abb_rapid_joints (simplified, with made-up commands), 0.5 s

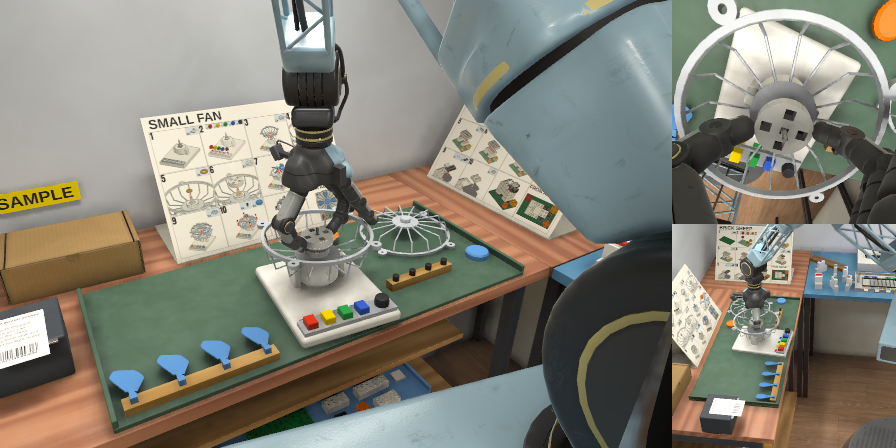R joints -20 45 -25 104 28 36 41, 724 3 118, 2 -3 -100, 45 -89 4, 55, tips 0 -41 165, 30 117 163, 0 38 165, -30 113 167. Torso joints 571. Camera -49 235 566, 84 -29 -46, -32 -95 1
MoveAbsJ [-20.0,44.9,-25.4,104.3,28.0,35.8,41.5], v10, fine, tool0;
g_MoveTo 55.0;
Set_thumb [0.0,-40.5,164.9];
Set_index [30.3,116.6,163.3];
Set_middle [0.0,37.8,164.7];
Set_ring [-30.3,113.1,166.6];
Set_torso [571.4];

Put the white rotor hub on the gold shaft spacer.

MoveAbsJ [-20.1,44.8,-25.5,104.2,28.0,35.9,41.5], v10, fine, tool0;
g_MoveTo 55.9;
Set_thumb [0.0,-40.6,165.6];
Set_index [30.3,117.1,163.2];
Set_middle [0.0,39.1,166.6];
Set_ring [-30.3,113.9,166.3];
